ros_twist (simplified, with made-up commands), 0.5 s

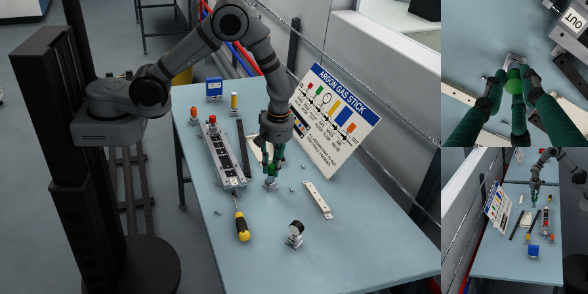R 565 -69 80, 0 0 -100, -100 -2 0, 26. Base. Camera 404 -993 846, -1 81 -59, 100 1 0

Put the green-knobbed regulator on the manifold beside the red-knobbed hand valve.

twist: {linear: {x: -0.024, y: 0.031, z: 0.053}, angular: {x: 0.01, y: -0.01, z: -0.03}}
gripper: {position: 0.000}
cmd_vel: {linear: {x: 0.000, y: 0.000}, angular: {z: 0.000}}
